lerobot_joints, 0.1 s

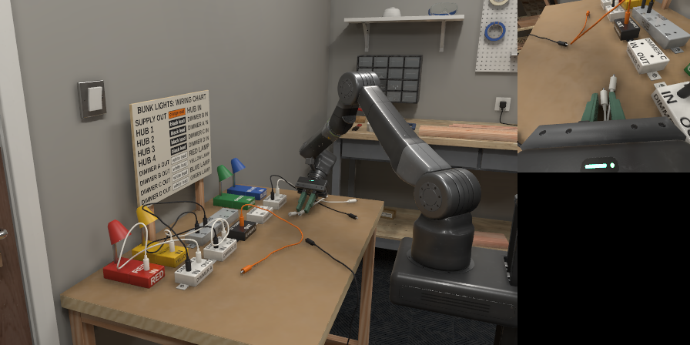R joints 41 64 62 43 90 43, 511 -250 20, 11 80 -59, 99 -14 0, 19. Torso joints 425. Base. Camera 81 1183 567, 37 -89 -27, -92 -38 -1
{"j1.pos": 40.6, "j2.pos": 63.8, "j3.pos": 62.0, "j4.pos": 42.7, "j5.pos": 90.2, "j6.pos": 43.2, "grip.pos": 18, "t1.pos": 425.5, "forward.pos": 0.0, "left.pos": 0.0, "turn_left.pos": 0.0}

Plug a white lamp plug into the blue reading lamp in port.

{"j1.pos": 40.6, "j2.pos": 64.0, "j3.pos": 61.8, "j4.pos": 42.7, "j5.pos": 90.3, "j6.pos": 43.3, "grip.pos": 0, "t1.pos": 425.4, "forward.pos": 0.1, "left.pos": -0.2, "turn_left.pos": 0.0}
